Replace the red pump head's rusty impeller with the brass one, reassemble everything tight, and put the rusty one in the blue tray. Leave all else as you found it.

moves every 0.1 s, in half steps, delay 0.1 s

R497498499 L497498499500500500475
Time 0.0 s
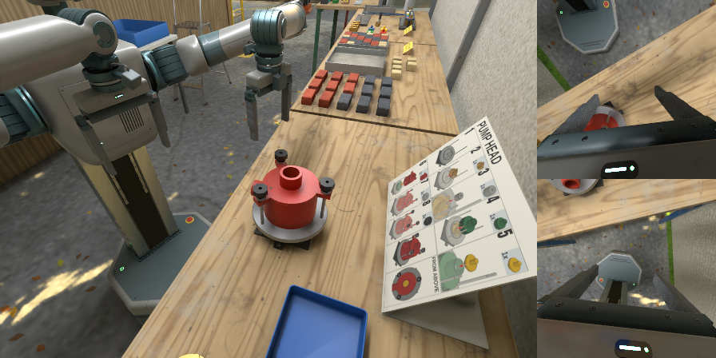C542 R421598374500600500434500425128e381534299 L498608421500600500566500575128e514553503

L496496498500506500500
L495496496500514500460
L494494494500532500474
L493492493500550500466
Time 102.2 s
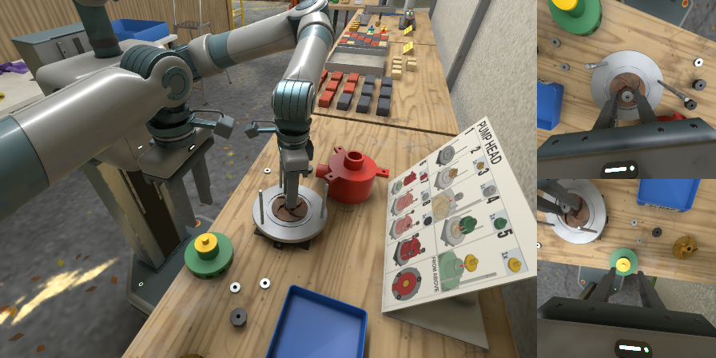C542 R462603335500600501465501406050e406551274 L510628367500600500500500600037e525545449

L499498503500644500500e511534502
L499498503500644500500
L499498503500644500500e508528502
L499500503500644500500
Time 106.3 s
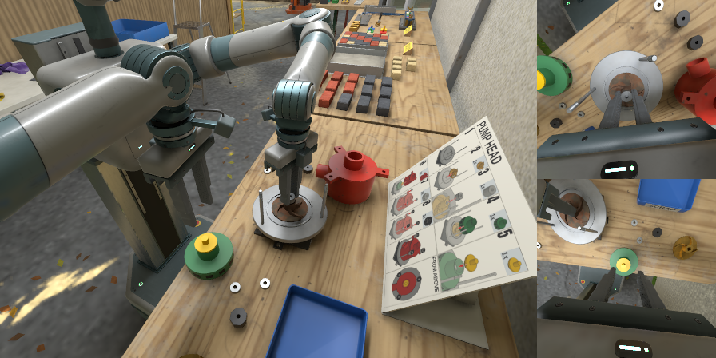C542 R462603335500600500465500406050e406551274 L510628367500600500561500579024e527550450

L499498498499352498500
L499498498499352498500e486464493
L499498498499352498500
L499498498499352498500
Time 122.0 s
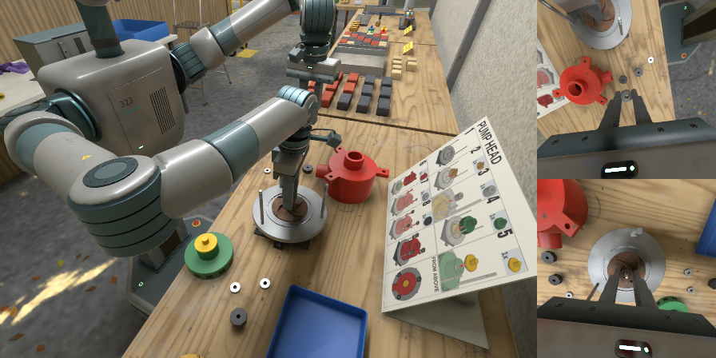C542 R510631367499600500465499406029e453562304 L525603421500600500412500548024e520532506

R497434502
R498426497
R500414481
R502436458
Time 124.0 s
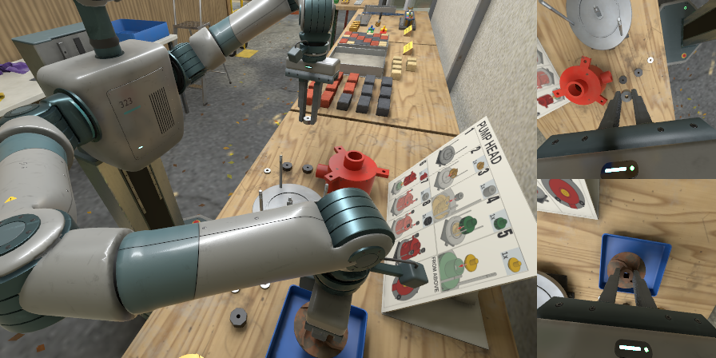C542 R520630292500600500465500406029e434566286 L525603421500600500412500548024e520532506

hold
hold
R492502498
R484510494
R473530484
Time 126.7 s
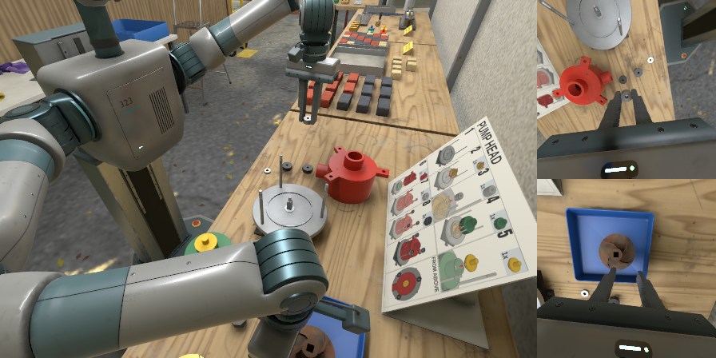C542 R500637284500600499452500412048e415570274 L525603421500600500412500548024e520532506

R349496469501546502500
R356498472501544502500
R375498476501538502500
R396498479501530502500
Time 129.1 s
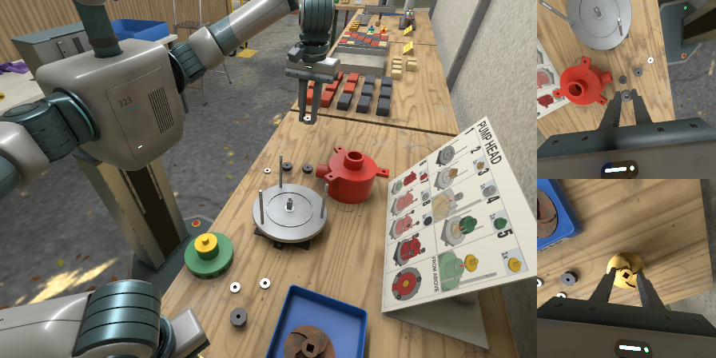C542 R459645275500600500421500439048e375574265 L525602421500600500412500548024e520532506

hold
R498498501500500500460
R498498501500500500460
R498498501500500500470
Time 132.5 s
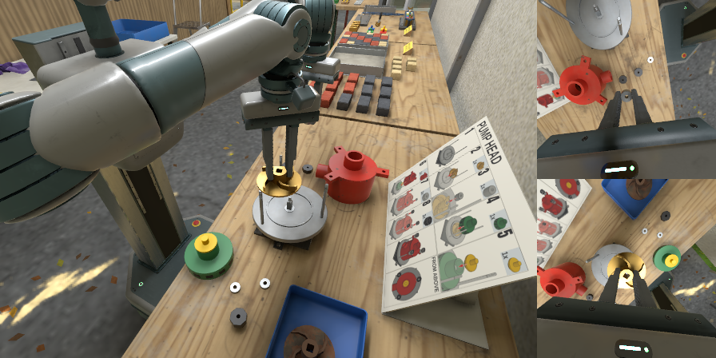C542 R504596356499600499402499480029e439539298 L525603422500600500412500548024e520532506

R531590563502514499500
R518592539502512499500
R509582521
R503562508500506500500
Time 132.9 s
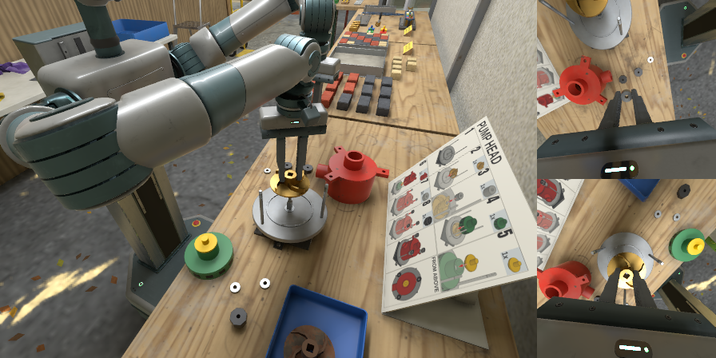C542 R509611367500600500401500488029e449544306 L525603422500600500412500548024e520532506

R499544503
R497524499
hold
hold
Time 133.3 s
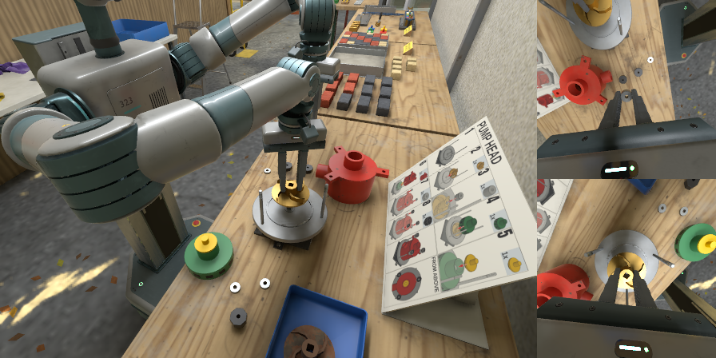C542 R510619368499600500400499490029e452549306 L525603422500600500412500548024e520532506

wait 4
R496496498
hold
hold
hold
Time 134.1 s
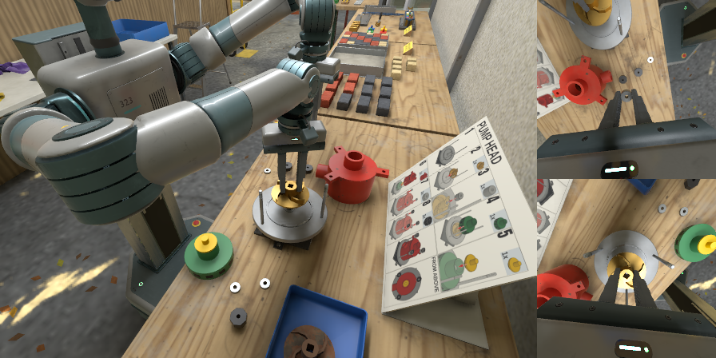C542 R510619367499600500401499490029e451550306 L525603422500600500412500548024e520532506

R496502500
R496508500
R496518500
R497520499
R497522499
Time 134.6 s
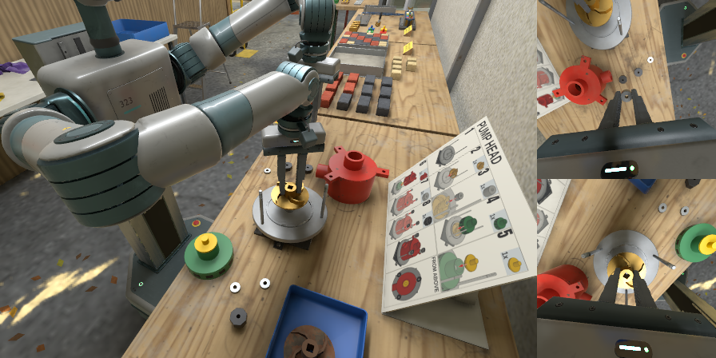C542 R510621368500600500401500490029e452551306 L525603422500600500412500548024e520532506

R497520499
R497518499
R497514499
R497508499
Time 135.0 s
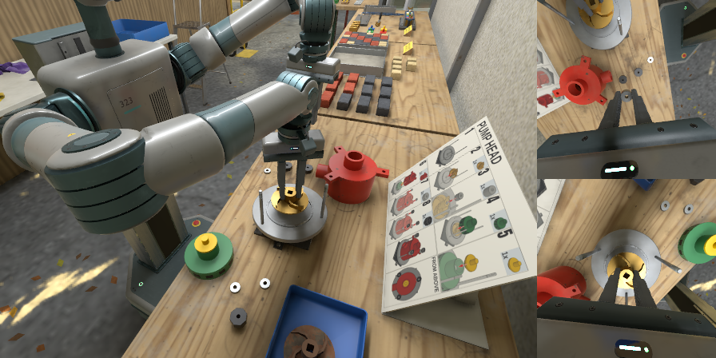C542 R510625368499600500401499490029e452553305 L525603422500600500412500548024e520532506

hold
hold
hold
R497508499
R497516499
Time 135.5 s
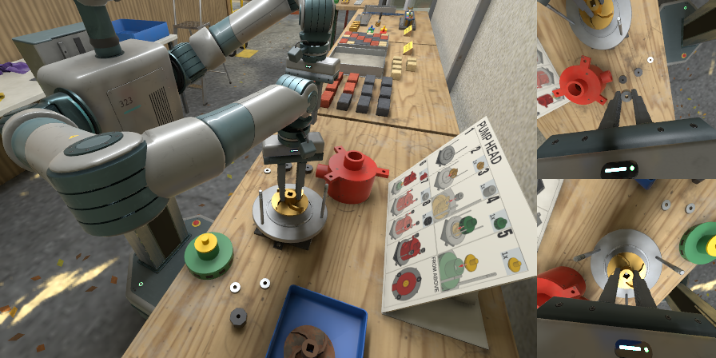C542 R510626368500600500401500490029e452554305 L525603422500600500412500548024e520532506

R497526499
R497532499
R497536499
R497536499
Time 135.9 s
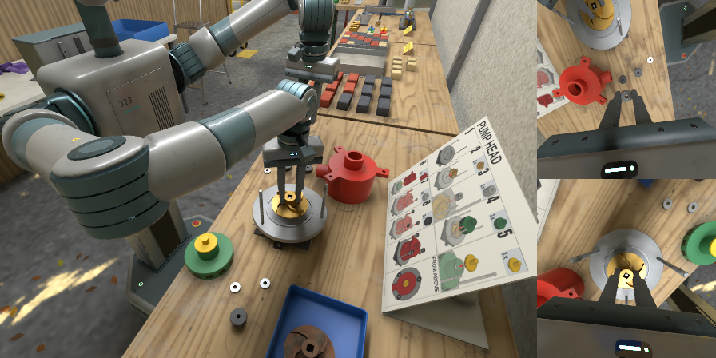C542 R510629368500600500400500490029e453556305 L525602422500600500412500548024e520532506

R497532499e504518500
R496528500e501512497
R496522500
R496522500500498500500
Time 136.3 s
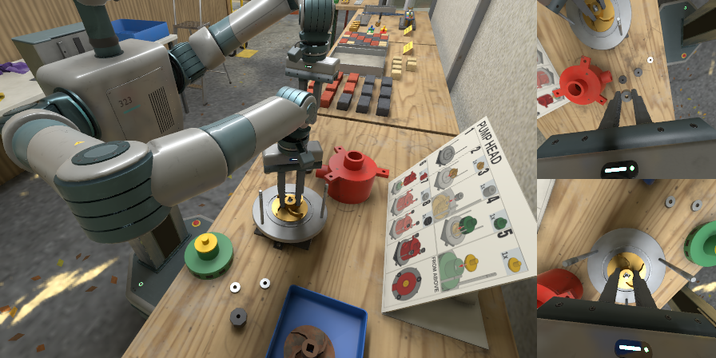C542 R510632367500600500400500490029e453557305 L525602422500600500412500548024e520532506

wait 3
R496514500
R496508500
R496500500
R496492500
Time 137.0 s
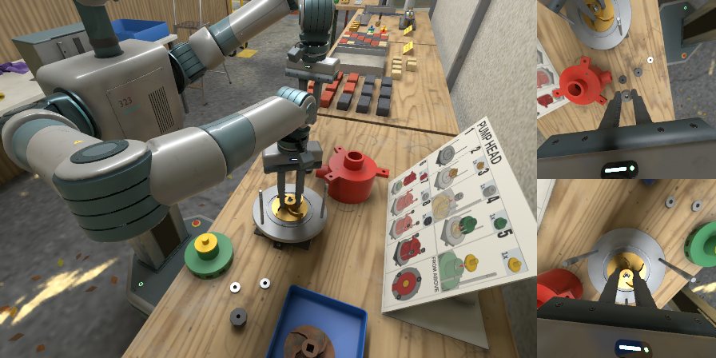C542 R510632367500600500401500490029e453557305 L525603422500600500412500548024e520532506

hold
R496490500
hold
hold
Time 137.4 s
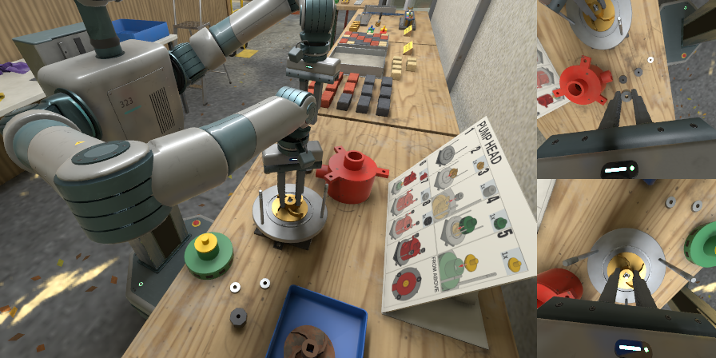C542 R510632367500600500401500489029e453557305 L525603422500600500412500548024e520532506

R496494500500500500516
hold
hold
hold
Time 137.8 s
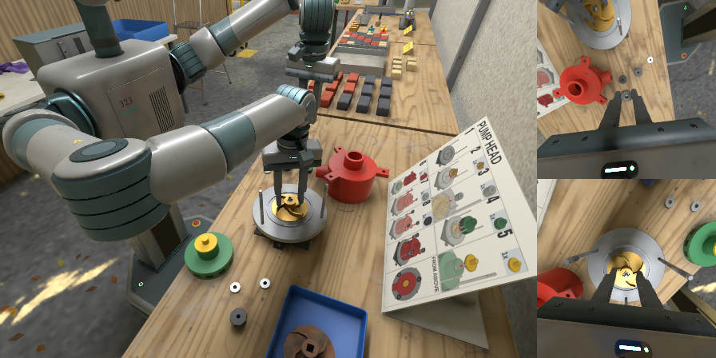C542 R509631368500600500401500489045e452556305 L525602422500600500412500548024e520532506

hold
hold
R497494499
R497484499
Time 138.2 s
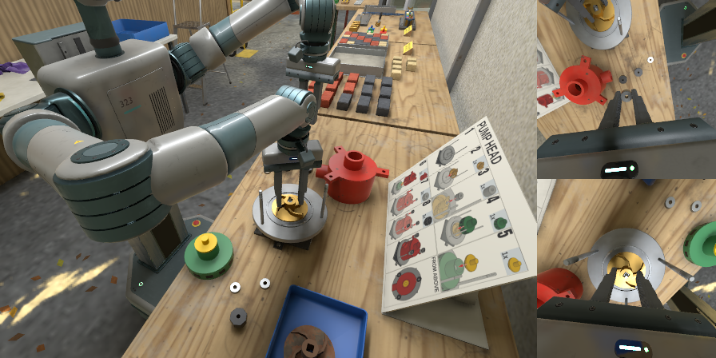C542 R510631367500600500401500489045e453556305 L525603422500600500412500548024e520532506

R497466499
R497444499
R491418497500490500528 L497496495
R479392490500476500500 L493496485
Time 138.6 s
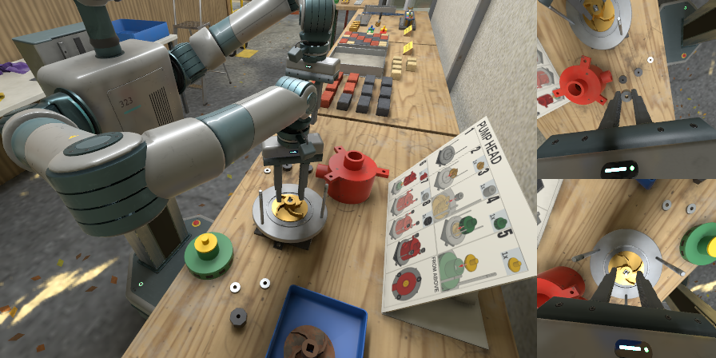C542 R509625367500600500401500489045e452554305 L525603422500600500412500548024e520532506

R459382477500462500540 L487498468e505488463
R433382462500450500527 L479506442
R407402448500444500537 L473516415
R387426435500440500500e409476430 L465530387
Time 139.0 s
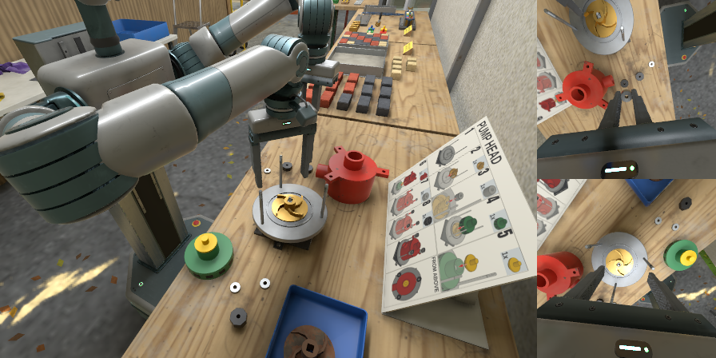C542 R502606364500600500406500467115e446545302 L523603416500600500412500548024e520530502

R375456428501438502500e401496421 L460540369
R367484427501438502500e393514416 L455548357
R367514427499440503500 L455552357
R369544430499440503500 L455554360
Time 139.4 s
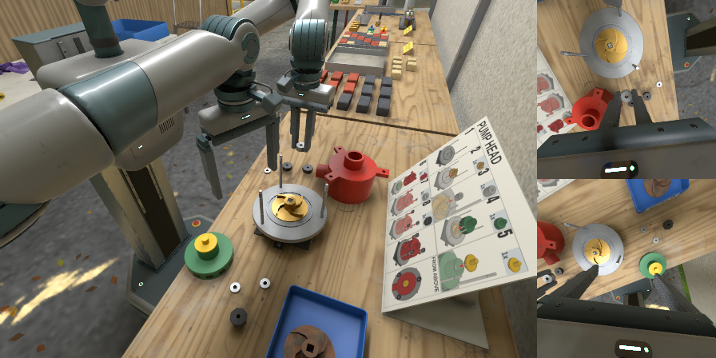C542 R482599352501600500423501436128e430543289 L517610394500600501412499548024e523530480

R384570439499440503500 L461552373e493526364
R404592450499442503500 L465548391e489526383
R429600465499450503500 L474540419e489522414
R454596480498460501500 L483532449
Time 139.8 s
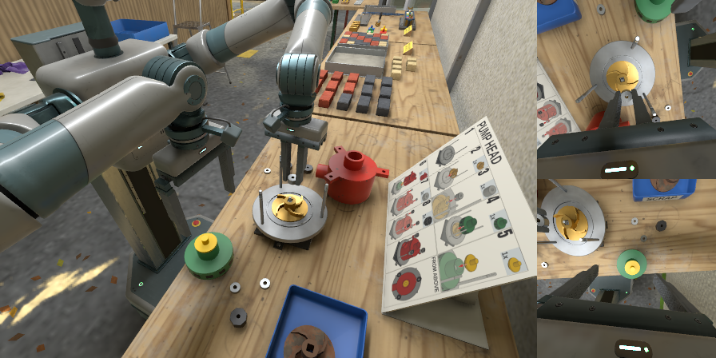C542 R464611341501600500450500414128e413553276 L511619372500600501412499548024e522533457

R475578490500472500500 L493520474
R487556499500484500500 L496510491
R494532502
hold
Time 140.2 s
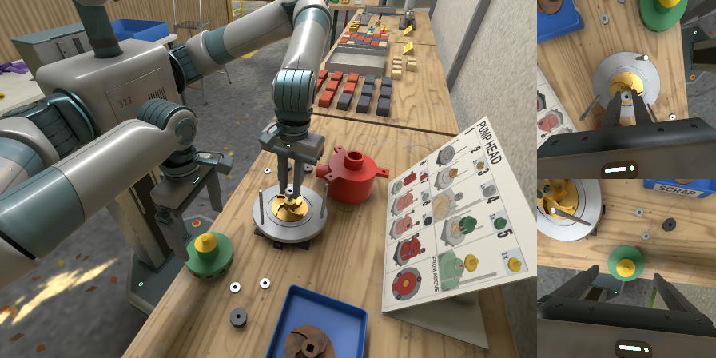C542 R459624338500600500464500407128e408563272 L509623367500600500412500548024e521536449

R499504503
hold
hold
R499498503
hold
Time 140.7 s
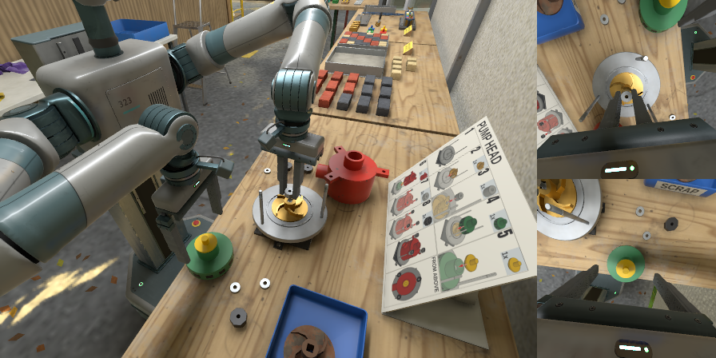C542 R459625338500600500464500407128e407565272 L509623367500600500412500548024e521536449

hold
R500498504 L500498504
R502498506 L502498506
hold
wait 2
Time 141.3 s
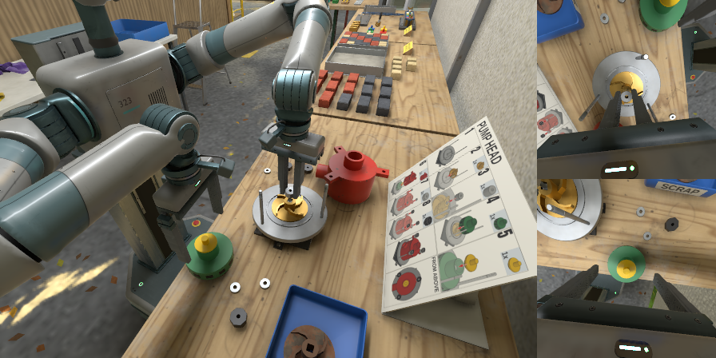C542 R459625339500600500464500407128e408564272 L510623367500600500412500548024e521536449

hold
L498502504
L497506502
L499512503
L499514503
L499514503
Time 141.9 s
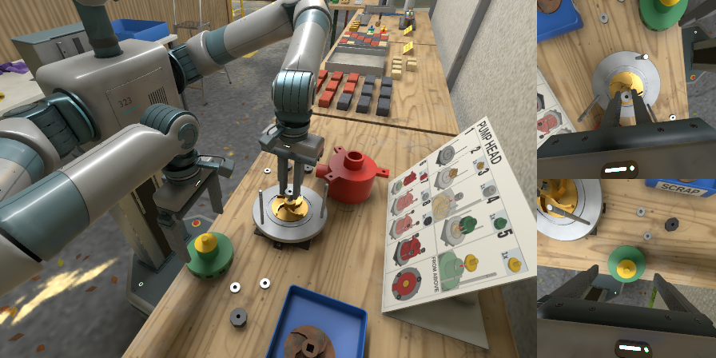C542 R459625339500600500464500407128e408564272 L509624367500600500412500548024e522536449

L499512503
hold
hold
hold
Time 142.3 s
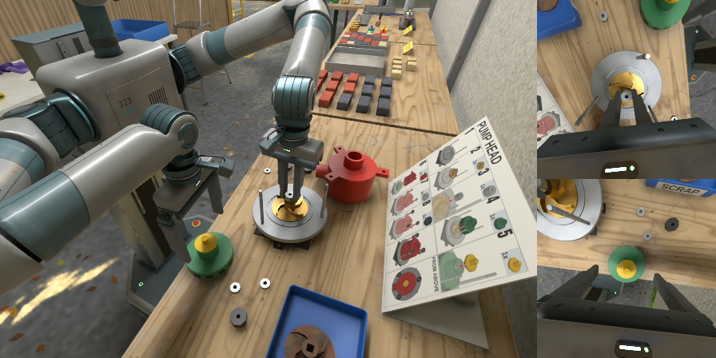C542 R459625339500600500464500407128e408564272 L510626367500600500412500548024e522538449

hold
R499504503 L498504501
R499514503 L498508501500508500500
R499534503e502516499 L498506501500550500500
R499550503 L498502504500596500500
